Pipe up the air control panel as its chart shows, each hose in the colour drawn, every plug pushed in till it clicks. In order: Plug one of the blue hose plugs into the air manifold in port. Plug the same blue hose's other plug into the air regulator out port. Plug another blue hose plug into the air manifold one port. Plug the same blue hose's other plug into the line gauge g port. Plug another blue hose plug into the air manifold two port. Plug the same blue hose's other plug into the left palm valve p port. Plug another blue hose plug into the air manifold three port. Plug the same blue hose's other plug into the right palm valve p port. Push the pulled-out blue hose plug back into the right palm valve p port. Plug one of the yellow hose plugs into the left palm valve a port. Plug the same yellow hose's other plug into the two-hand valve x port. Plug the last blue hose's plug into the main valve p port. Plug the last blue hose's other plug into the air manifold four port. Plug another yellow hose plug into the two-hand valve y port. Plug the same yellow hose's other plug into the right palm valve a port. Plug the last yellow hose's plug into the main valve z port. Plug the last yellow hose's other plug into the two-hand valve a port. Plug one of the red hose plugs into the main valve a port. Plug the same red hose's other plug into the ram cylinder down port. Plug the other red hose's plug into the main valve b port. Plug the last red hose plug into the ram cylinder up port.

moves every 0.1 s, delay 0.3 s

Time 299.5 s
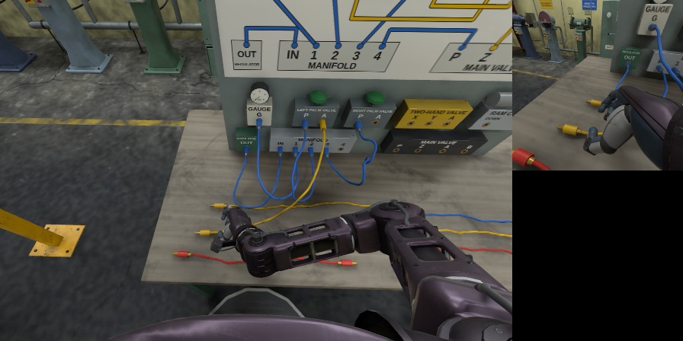C556 R472650304441581506509499600017t514518590i514560591m505537563r492534556l483532550e562605286 E502556

hold
hold
hold
R500501501
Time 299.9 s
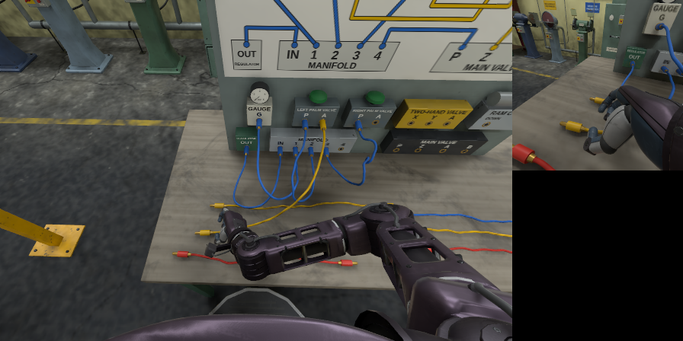C556 R471652304443582507508497600017t514518590i514560591m505537563r492534556l483532550e560606286 E502556

hold
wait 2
R489508500500497500500
R480516501500494500500
R477520501500494500500
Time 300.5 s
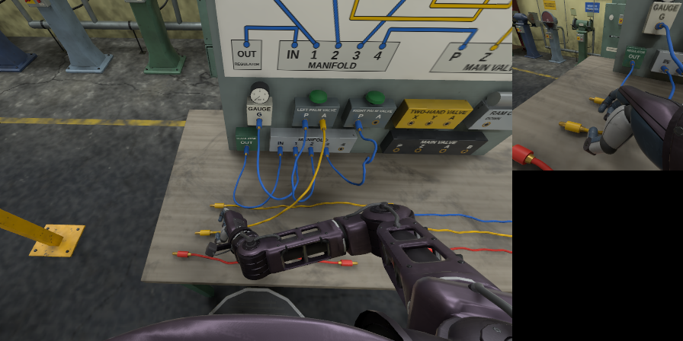C556 R471652304443582507509497600017t514518590i514560591m505537563r492534556l483532550e560606286 E502556

R481518501500495499500
R487516500e487504500
R493514499500499500500e491503500
R497509499e496502499
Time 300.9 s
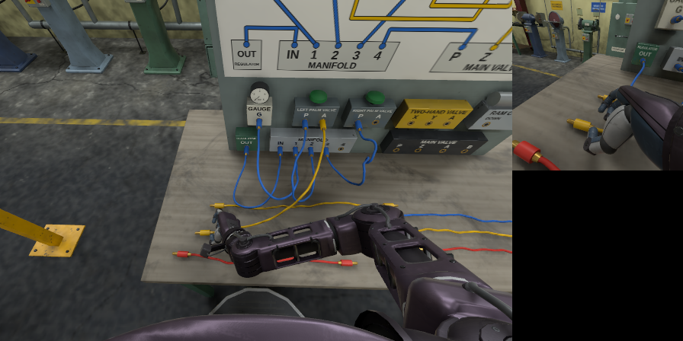C556 R465657304442582504503497600017t514518590i514560591m505537563r492534556l483532550e555608286 E502556

hold
hold
Rt501505500i501495500
hold
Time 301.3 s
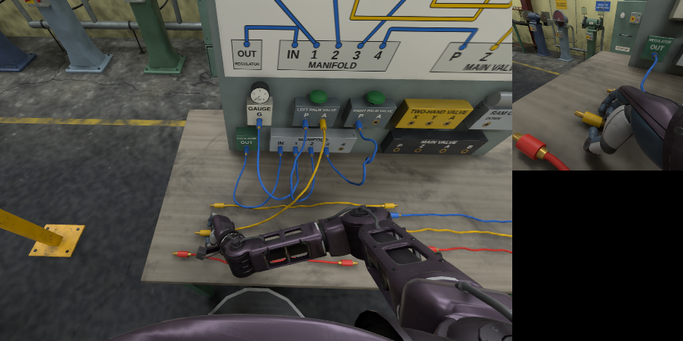C556 R462662304442582502500497600017t514518590i514560591m505537563r492534556l483532550e552609286 E502556

R499500500t500504500i500495500
Rt499500500i500495500
Rt499497500i500495500
Ri501495500
